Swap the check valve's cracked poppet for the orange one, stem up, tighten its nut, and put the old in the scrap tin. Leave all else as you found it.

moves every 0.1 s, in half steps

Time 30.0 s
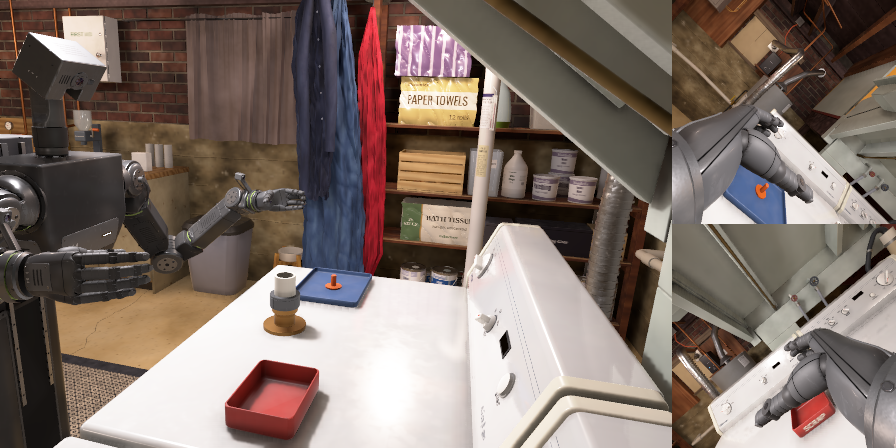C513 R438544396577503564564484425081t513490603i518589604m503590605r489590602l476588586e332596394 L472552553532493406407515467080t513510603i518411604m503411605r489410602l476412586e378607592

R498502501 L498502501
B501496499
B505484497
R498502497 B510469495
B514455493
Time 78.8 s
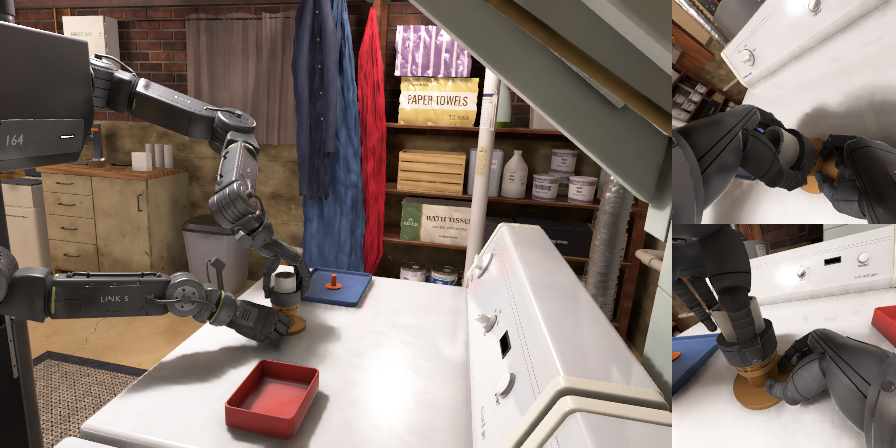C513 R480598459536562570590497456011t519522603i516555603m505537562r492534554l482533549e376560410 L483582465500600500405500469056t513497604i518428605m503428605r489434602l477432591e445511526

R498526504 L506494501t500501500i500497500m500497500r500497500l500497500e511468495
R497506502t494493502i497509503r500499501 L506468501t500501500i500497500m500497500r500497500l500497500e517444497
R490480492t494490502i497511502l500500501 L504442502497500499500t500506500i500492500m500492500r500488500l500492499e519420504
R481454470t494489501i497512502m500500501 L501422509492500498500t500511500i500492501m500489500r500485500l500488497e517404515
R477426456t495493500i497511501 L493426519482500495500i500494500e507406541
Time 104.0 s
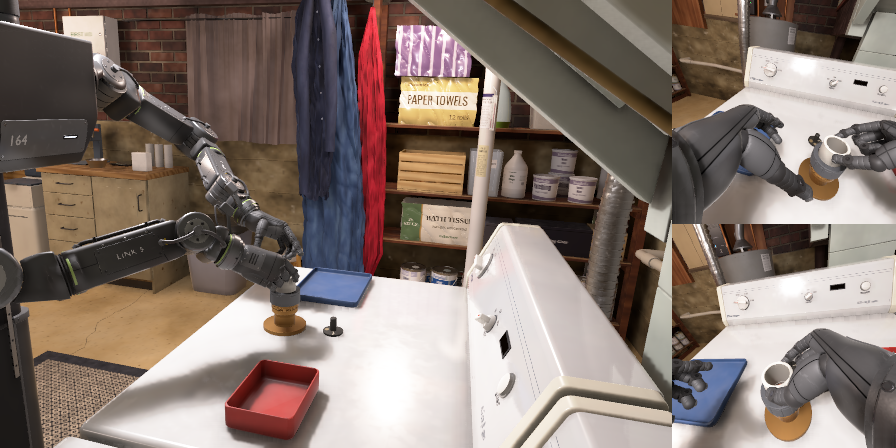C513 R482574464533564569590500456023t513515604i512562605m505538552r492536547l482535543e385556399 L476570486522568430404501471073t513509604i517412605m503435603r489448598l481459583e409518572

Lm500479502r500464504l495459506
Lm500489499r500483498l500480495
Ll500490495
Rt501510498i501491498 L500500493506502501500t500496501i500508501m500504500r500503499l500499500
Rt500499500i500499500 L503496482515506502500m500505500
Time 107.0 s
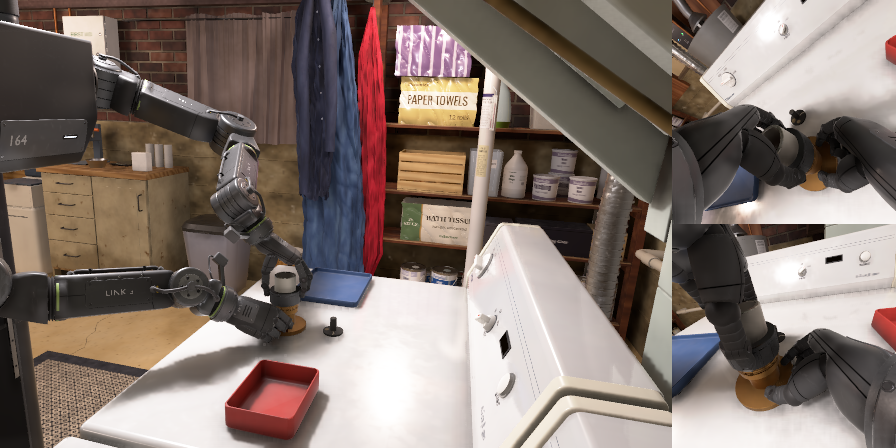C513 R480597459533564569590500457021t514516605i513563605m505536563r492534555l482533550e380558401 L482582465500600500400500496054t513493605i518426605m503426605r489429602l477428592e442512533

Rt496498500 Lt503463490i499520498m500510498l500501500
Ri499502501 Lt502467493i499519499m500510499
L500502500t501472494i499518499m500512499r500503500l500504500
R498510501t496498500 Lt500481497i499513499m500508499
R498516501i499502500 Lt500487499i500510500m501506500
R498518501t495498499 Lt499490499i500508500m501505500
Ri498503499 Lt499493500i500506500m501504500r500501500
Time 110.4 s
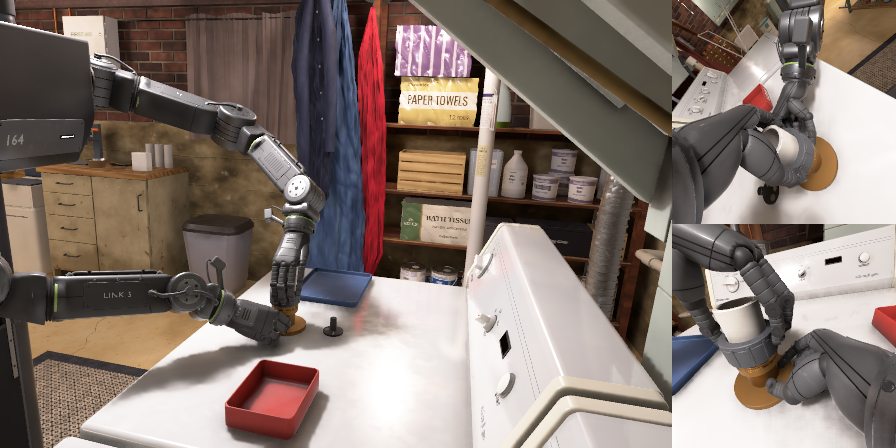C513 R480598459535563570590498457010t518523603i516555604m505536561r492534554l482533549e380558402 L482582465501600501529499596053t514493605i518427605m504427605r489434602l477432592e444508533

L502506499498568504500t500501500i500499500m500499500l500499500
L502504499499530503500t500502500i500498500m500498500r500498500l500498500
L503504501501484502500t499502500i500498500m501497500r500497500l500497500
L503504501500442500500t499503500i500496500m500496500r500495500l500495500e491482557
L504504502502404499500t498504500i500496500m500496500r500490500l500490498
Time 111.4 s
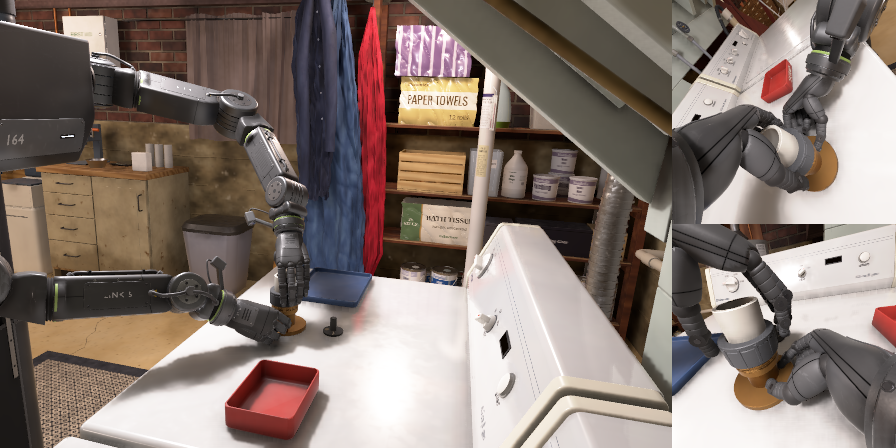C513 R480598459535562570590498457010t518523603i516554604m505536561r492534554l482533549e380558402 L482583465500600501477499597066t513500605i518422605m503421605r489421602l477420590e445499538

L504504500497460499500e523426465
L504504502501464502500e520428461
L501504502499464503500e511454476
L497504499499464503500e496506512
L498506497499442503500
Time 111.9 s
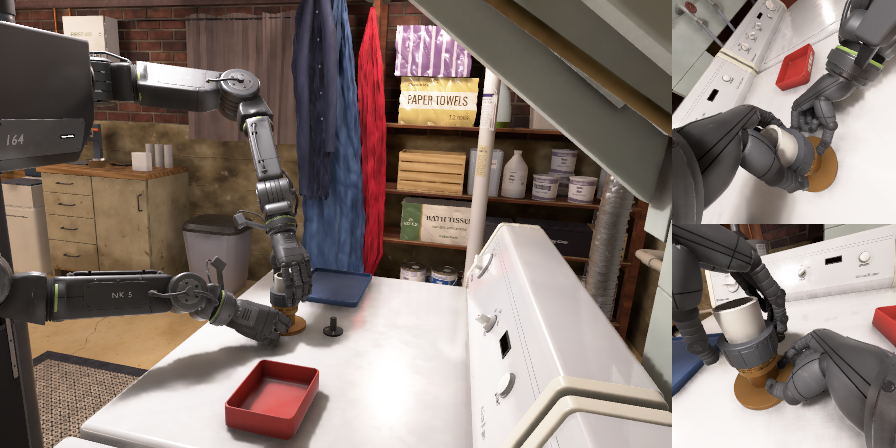C513 R480598459535562570590498457010t518523603i516554604m505536561r492534554l482533549e380558402 L482583465500600500453499588066t513500605i518422605m503421605r489421602l477420590e447490534

L503504501500410500500e462604559
L510502505501380497500
L516498507501360494500e477590498
L514498503498364494500t500496500i500505500m500505500r500504500l500504502e491570468
L508500502500384496500e502548454
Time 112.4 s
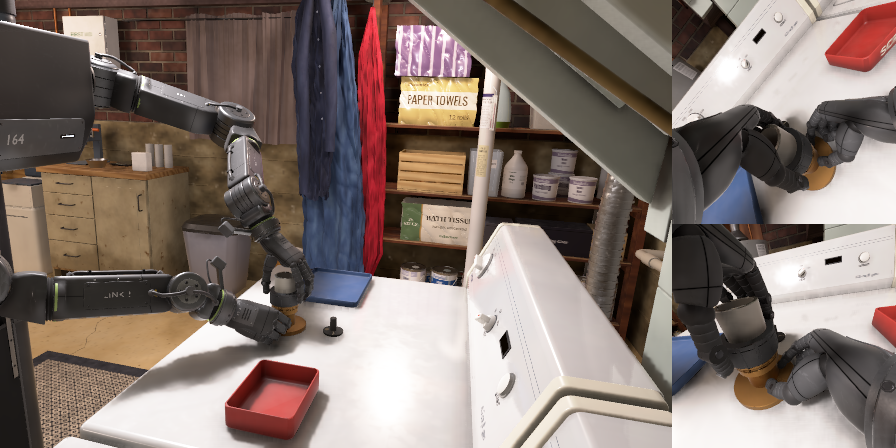C513 R480598459535563570590498457010t518523603i516555604m505536561r492534554l482533549e380558402 L482583465499600500405499532064t513499605i518423605m503422605r489422602l477421590e442509539

L504502500500422496500t500496500m500505500r500504500l500504501
L504504502502462499500t500496500i500504500m500504500r500504500l500504501
L502506503502508499500t500496500r500504500
L502506503501552502500t500493500m500502500r500505500l500504500
L501506502500590500500t501479498i499510500m500506499e497460547
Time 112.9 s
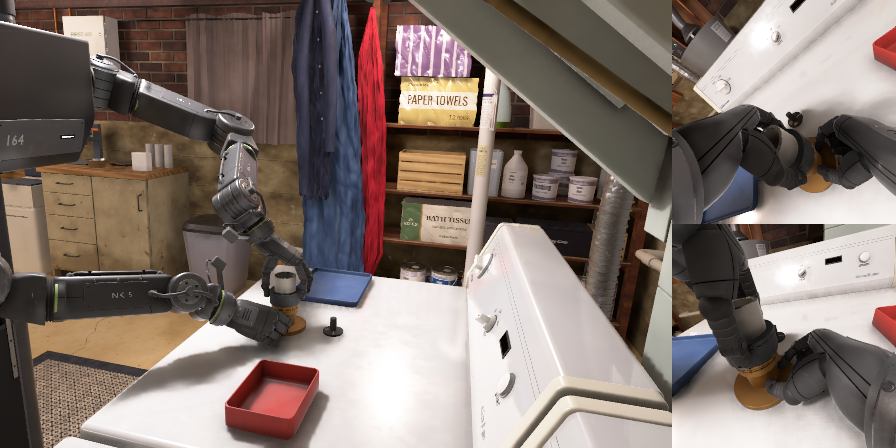C513 R480598459535562570590498457010t518523603i516554604m505536561r492534554l482533549e380558402 L482583465500600500400500509055t514495605i518427605m503427605r489429602l477428592e442512536

L501506502501620502500t501466493i499518498m500509498
L502506503498620501500t501465492i499519498m501510498
L504504502498598501500t501468493m501512498r500502500l500502500
L504504502497572499500t500475495i500516498m501510499r500504500l500503500e515442498
L506504501498554501500t499482497i500512499m501508499
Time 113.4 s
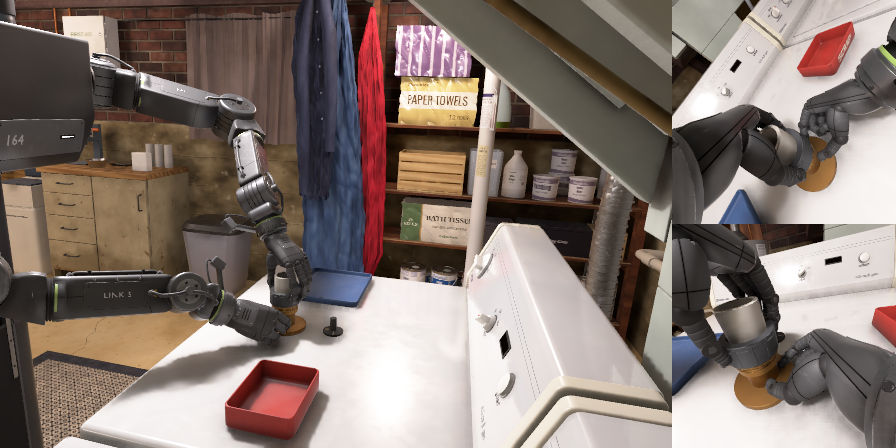C513 R480598459535563570590498457010t518523603i516555604m505536561r492534554l482533549e380558402 L482583465500600501427500569051t514492605i517428605m503427605r489432602l477431592e443502541

L503504501498548501500t498487499i500509500m501506500r500502499
L504504502499544503500t498490500i500506500m501505500
R498534504 L505504504500544500500t499493500i500504500m501504500e520442461
L508504505502544499500r501500500
L507504503502548499500t501489500i500506500m500505500
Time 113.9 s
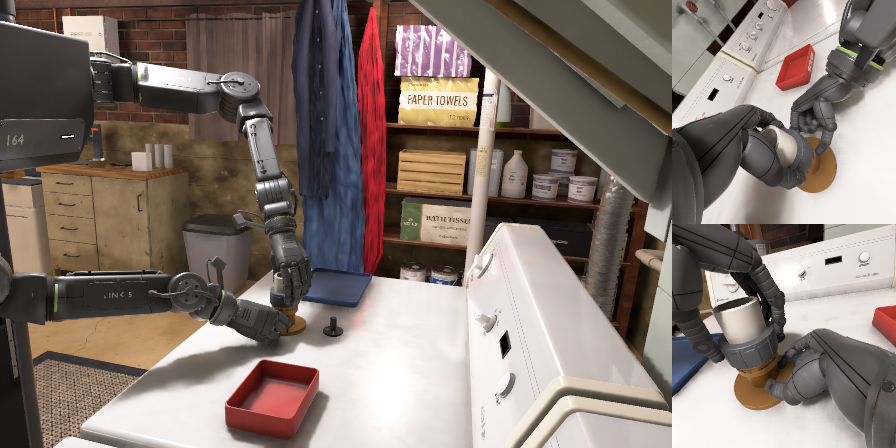C513 R480598459535562570590498457011t518522603i516555604m505536561r492534554l482533549e380558402 L482583465500600501457500590053t513494605i518428605m503427605r489433602l477432592e447491534

L506504501500550500500t500483498i500510499m500507499r500502500
L504504502498554501500t498479497i499511499
L504504502497554502500r500502500
L504504502498560501500t498482498i499509499r500502500
L506504501498586501500t497485499i500507500m501505500e501548464
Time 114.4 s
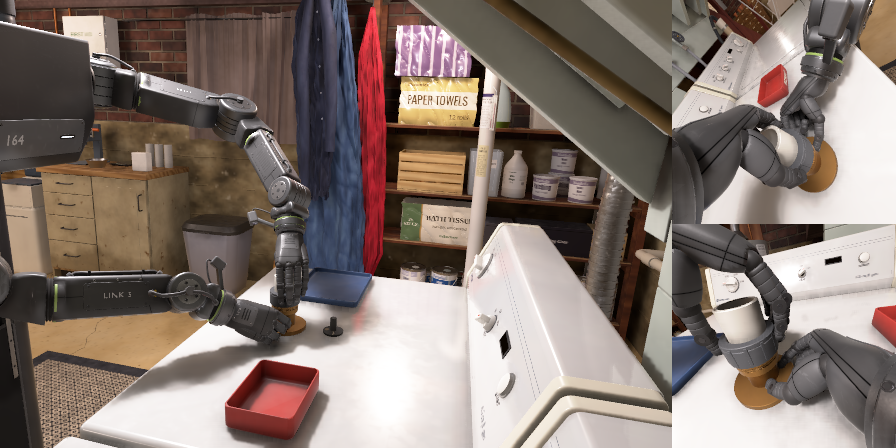C513 R480598459535562570590498457011t518523603i516555604m505536561r492534554l482533549e380558402 L482583465500600501492499600052t514494604i518429605m503428605r489434602l477432592e444504538

L506504501498610501500t498491500i500505500m501503500r500501500
L506504501498612501500t499497500i500502500m500501500r501500500
L506504501497592502500t500501500i499500500m499500500r500499500l500499500
L503504501499552503500i499499500m499499500r500498500l500498500
L503504501501512502500t499501500i500498500m500498500r500497500l500497500
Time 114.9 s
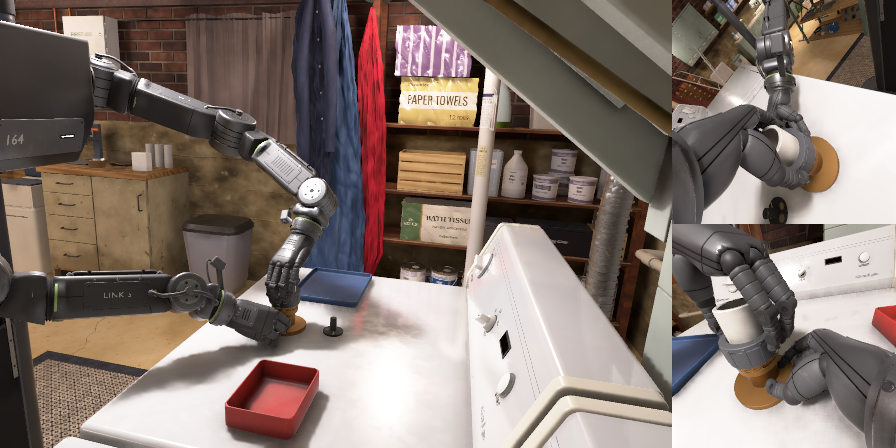C513 R480598459535562570590498457011t518522603i516555604m505536561r492534554l482533549e380558402 L482583465501600499550500586055t515496604i518428605m503428605r490434602l477432592e445511525

L502504503503464501500t499501500i500497500m500497500r500497500l500497500e497482537
R498534504 L504504502500426500500t498505500i500494500m500494500r500492500l500493500
L504504502500390500500t497504500m500495500r500490500l500492499
L504504502500376500500e493440575
L501502502498394501500t499500500l500496499
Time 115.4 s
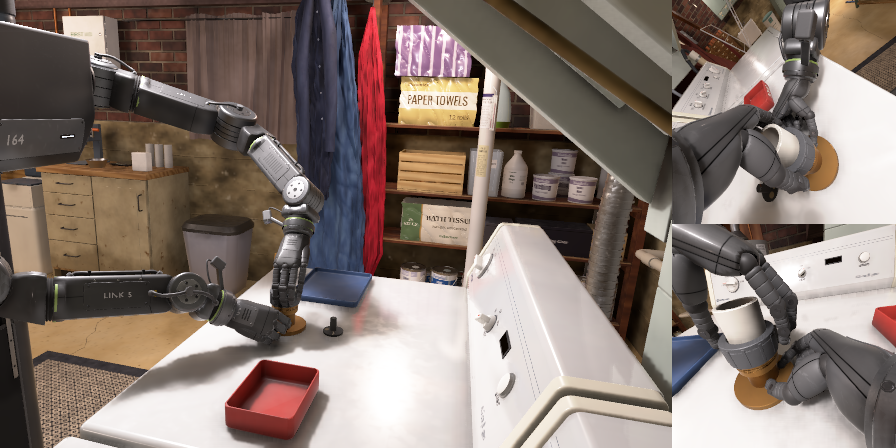C513 R480598459535562570590498457011t518522603i516555604m505536561r492534554l482533549e380558402 L483583465501600502507498600067t513501604i517421605m503422606r490422602l476422591e444506536

L500500500496424500500t500499500
L499502498496448500500
L503504501497460499500
L503504501498464501500
L502504503499464503500
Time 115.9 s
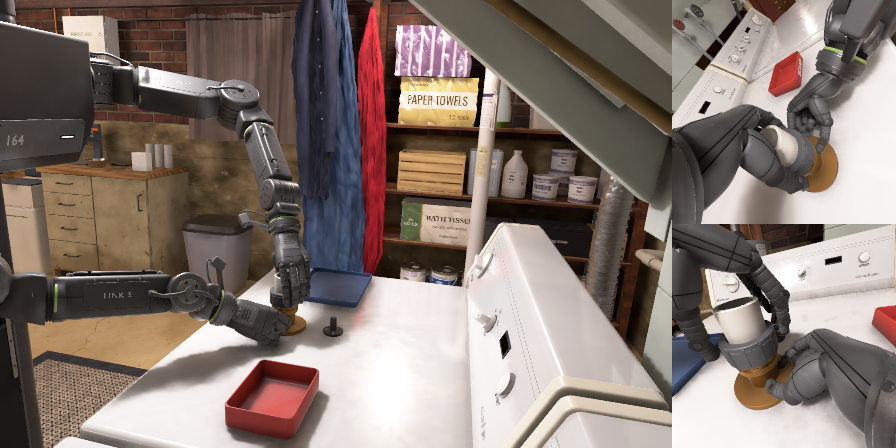C513 R480598459535562570590498457011t518522603i516555604m505536561r492534554l482533549e380558402 L482583465501600501465500594066t513500604i517421605m503421605r490421602l477421590e446494536

L500504500499464503500e508464483
L499504498499462503500
L501506497498438501500
L506504501500404500500e461606558
L513502506501374497500
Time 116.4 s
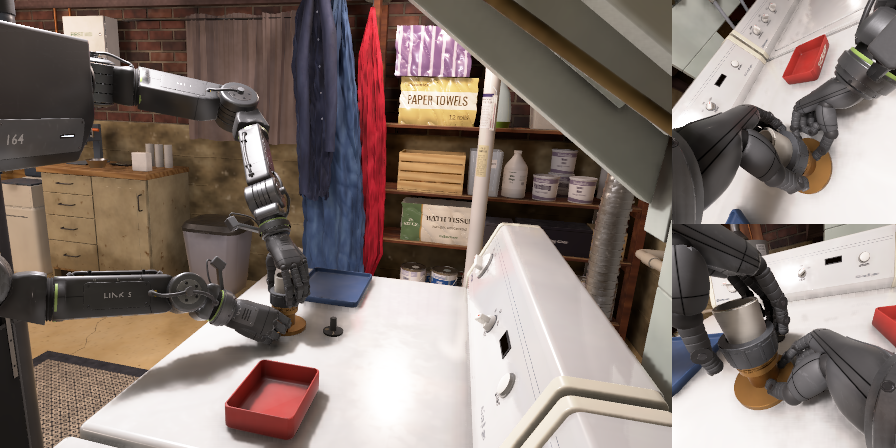C513 R480598459535562570590498457011t518522603i516555604m505536561r492534554l482533549e380558402 L481584464498600501435498576066t513500604i517421605m503421605r490421602l477421590e444499539

L516498507501358494500t500498500i500501500m500501500r500502500l500502501e483584487
L512498504498368494500t500494500i500505500m500505500r500505500l500505501e494564464
L508500502500390496500r500505500l500505501e502544454
L506502501501426497500t500495500i500505500m500505500r500505500
L503506501502460499500t500498500i500501500m500501500l500501500
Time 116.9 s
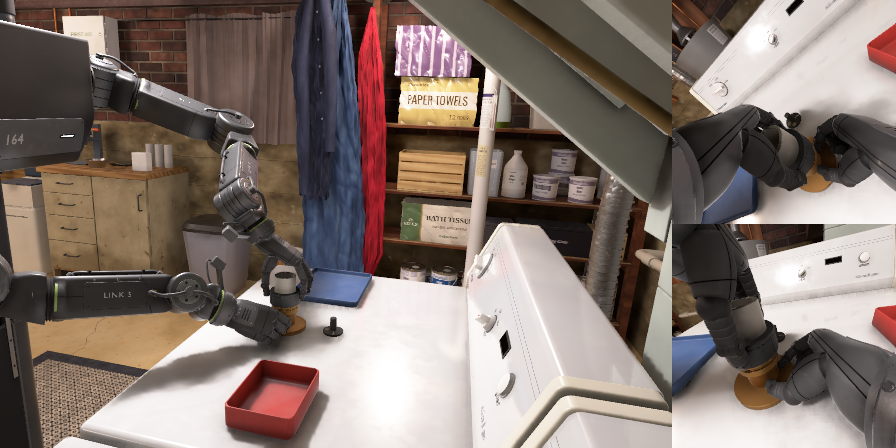C513 R480598459535562570590498457011t518522603i516555604m505536561r492534554l482533549e380558402 L482583465500600499400500503057t513495604i517426605m503426605r490427602l477427592e442512535

Lt500487500i500506500m501503500r500504500l500503500
Lt502473497i500513500m501507499
Lt503463491i499520498m500511498
Lt503466492i499519498
Lt503470493m500512498r500503500l500502500
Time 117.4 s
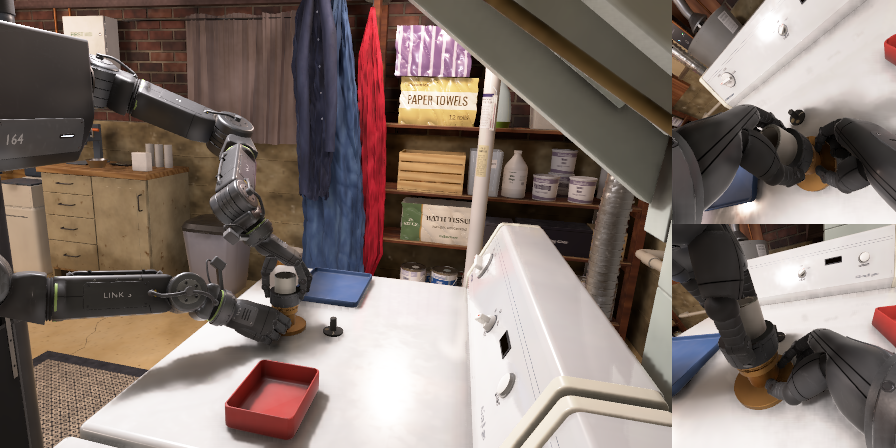C513 R480598459535562570590498457011t518522603i516555604m505536561r492534554l482533549e380558402 L482583464500600500400500496052t513491605i518427605m503426605r490430602l477430592e442513533

L508506505500506500500t502474495i499516499m500509499
L508506505500520500500t501480497i499512499m500507499
L506506506500548500500t501486499i499509500m500506500
L506506506498580501500t499490499i500507500m501504500r500501500e497464547
L505506504499612503500t498493500i500505500m501503500e498446553
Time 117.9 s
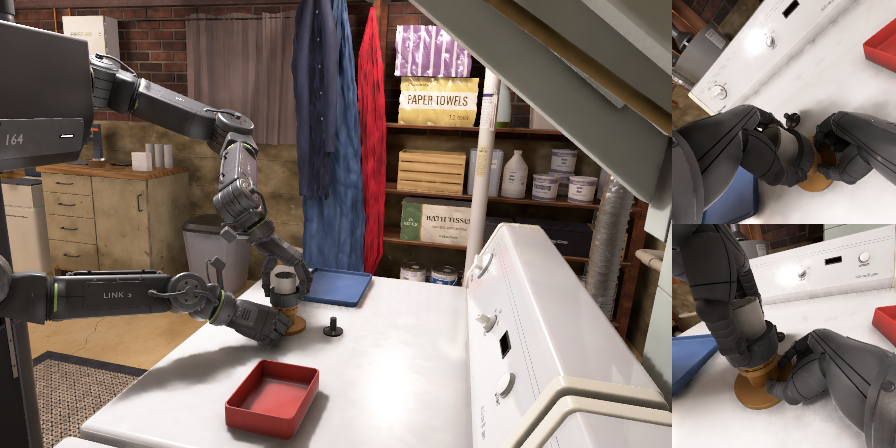C513 R480598459535562570590498457011t518522603i516555604m505536561r492534554l482533549e380558402 L482583465500600500401500517053t515493605i517427605m503427606r489432602l477431592e442511537

L503506505499624503500t497493500r500501500
L503506505498604501500t497487499i500507500m500504499
L505506504497574499500t498480497i500511499m500506499r500502500e512446504
L505506504497550499500t499474496i500515499m500508499r500503500
L504506502498540501500t499476496i499514499
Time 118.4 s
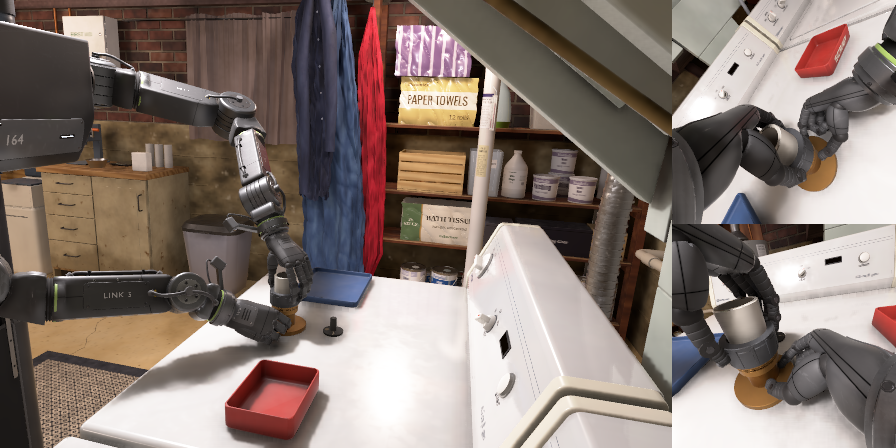C513 R480598459535562570590498457011t518522603i516555604m505536561r492534554l482533549e380558402 L482583465500600500432500574052t514492605i518428605m503427605r489433602l477431592e443501541

L504504502500536500500t498479497i499512499
L504506502500536500500t498483498i499510500m501506500
L504506502501536502500t497486499i500509500e523434455
L504506502501536502500t497487499i500508500m501505500r501502500e520444457
L507506500500540500500t498488499e501504497
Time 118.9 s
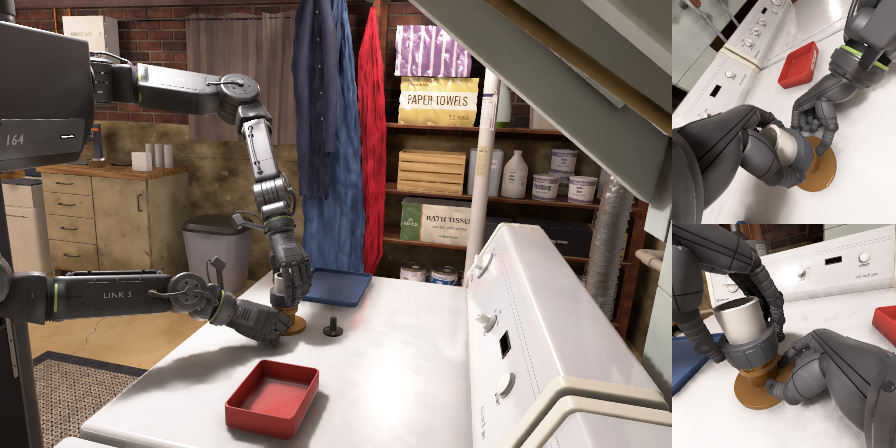C513 R480598459535562570590498457011t518522603i516555604m505536561r492534554l482533549e380558402 L482583465499600500453499588053t512493605i518427605m503427606r489433602l477431592e447491534

L508506502499548498500t499485498i500509499m500506499
L507504503498558501500t499482498i499509499e469592545
L506504506498564501500r500501500
L506504506498568501500t498484499i499507500m500504500
L505506504498590501500t497486499i500507500
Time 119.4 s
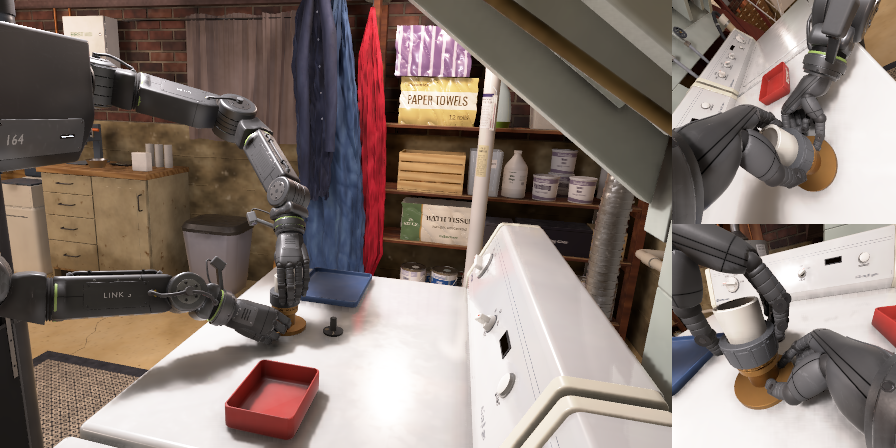C513 R479598459535562570590498457011t518522603i516555604m505536561r492534554l482533549e380558402 L482583465500600501489499599053t514493604i518427605m503427605r490433602l477431592e443504539

L507506503498612501500t498491500i500505501m501503500
L506504501498614501500t499497500i500502500m500502500r500501500
L506504501497596502500t500501500i499500500m500500499r500499500l500499500
Lt499502500m500499500l500498500
L504504502501516502500t499502500i500499500m500498500r500498500l500497500
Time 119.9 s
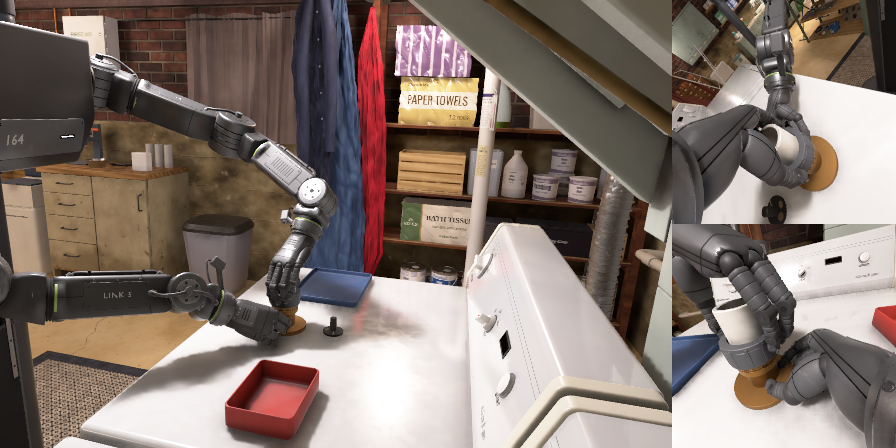C513 R480598459535562570590498457011t518522603i516555604m505536561r492534554l482533549e380558402 L482583465500600499553500585056t515495605i517426605m503426605r490432602l477431592e445512526

L502506503503468501500t499502500i500498500m500497500r500497500l500497500e497488533
L502506503503428501500t499506500i500495500m500495500r500492500l500494500
L502506503500394500500t499505500i500496500m500497500r500490500l500493499e485466590
L504504502500374500500t499503500
L503502501497384499500l500497499e500426557
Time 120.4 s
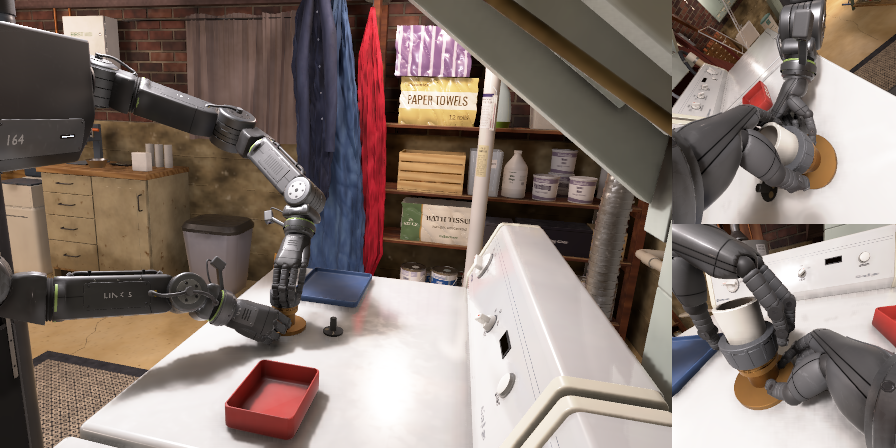C513 R480598459535562570590498457011t518522603i516555604m505536561r492534554l482533549e380558402 L483584465501600502518498598066t514500605i517421605m503422605r489423603l476422591e443508536

L501500497494406499500
L502500499494426499500
L500502500496438500500e515436490
L497504499498438504500
L496506498498422504500
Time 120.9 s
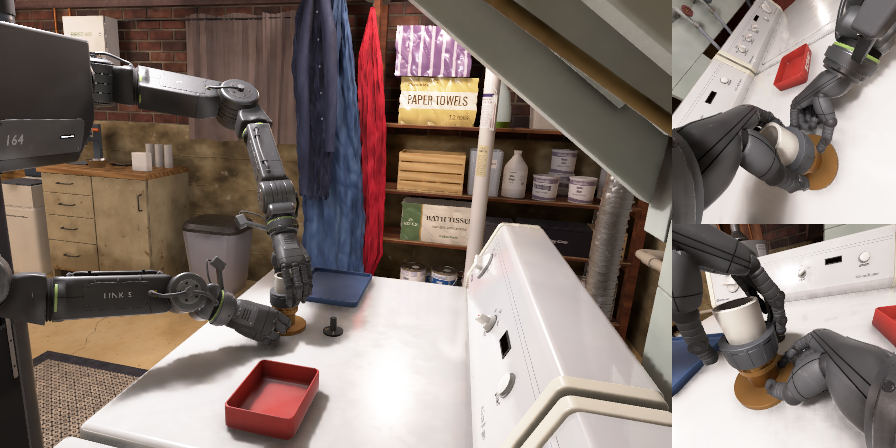C513 R480598459535562570590498457011t518522603i516555604m505536561r492534554l482533549e380558402 L482583465500600501454499589066t513501605i518421605m503422605r490421602l476421590e445495538

L504504500498396501500
L513500501500372496500
L517498504498358494500i500502500m500501500l500501500e479586482
L513498501498368494500t499496500i500506500m500505500r500504500l500504502e493562459
L508502502500390496500l500503501e502542451
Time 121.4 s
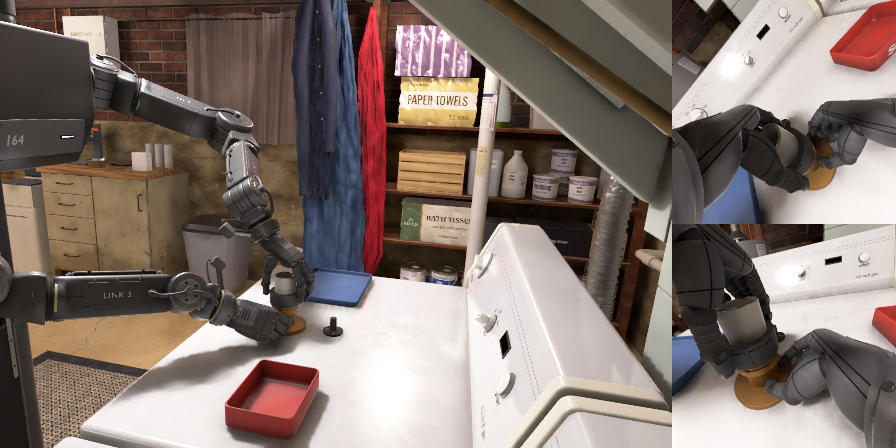C513 R480598459535562570590498457011t518522603i516555604m505536561r492534554l482533549e380558402 L482583465498600500407498537065t513500605i518422605m503422605r490421602l477422590e440512539

L506502501501430497500t500496500i500506500m500505500r500504500l500505501
L504504502502470499500t500496500m500504500r500504500
L502506503502518499500t500496500i500501500r500504500
L502506503501560502500t500499500i500501500m500501500l500501500
L502506503501598502500t501485500i500509500m500504500r500506500l500504500e496458550
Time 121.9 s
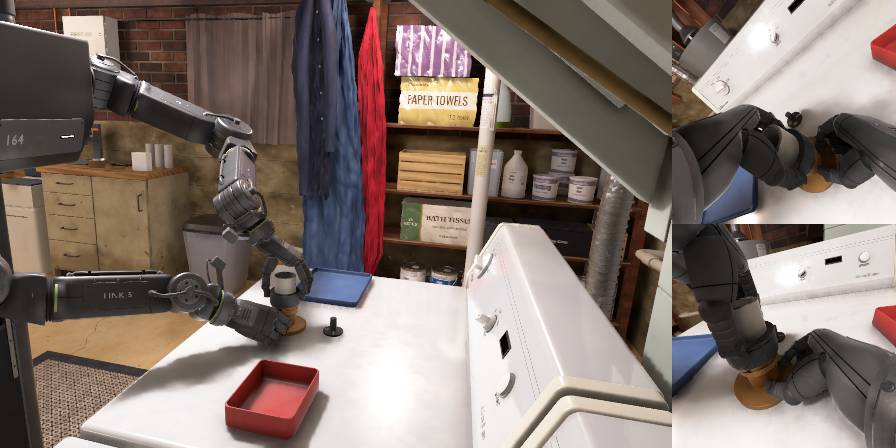C513 R480598459535562570590498457011t518522603i516555604m505536561r492534554l482533549e380558402 L482583465500600500401500511056t513496605i518427605m503427605r490428602l477427592e440514537

L502506503501624502500t501471496i499517499m501508499
L502504503498620501500t501463492i499522497m501511498e510430531
L502504503497598499500t501466492i499521497
L504504502497574499500t501468493i500522497m501512498r500502500l500502500
L504504502498562501500t501473495i500518498m501511498r500505499
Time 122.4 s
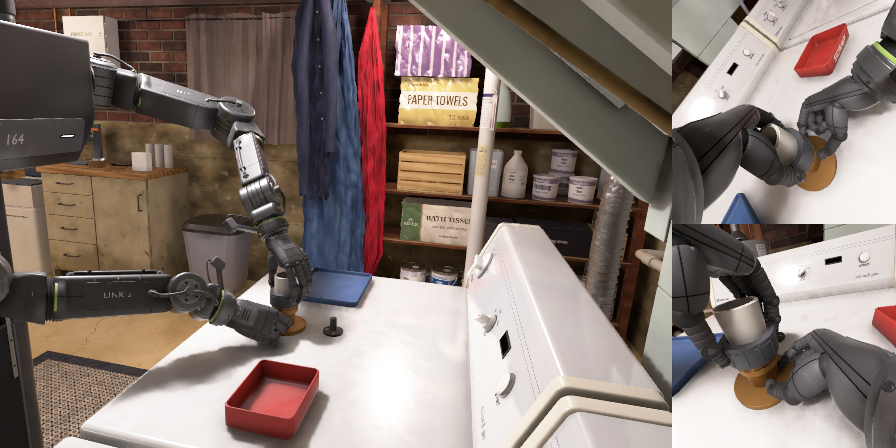C513 R480598459535562570590498457011t518522603i516555604m505536561r492534554l482533549e380558402 L482583465500600501434500575052t513492605i518428605m503428605r489433603l477432592e442503542

L504504502499558503500t500478497i500515499m501508499r500504499
L507504503500556500500t500487498i499510499m500506499r500502499e524444466
L507504503500556500500t501491500i500508500m501505500
L507504503499558498500t501494500i500507500m501504500r501501500
L504504502498560501500t499491500i500508500m501505500e476570522
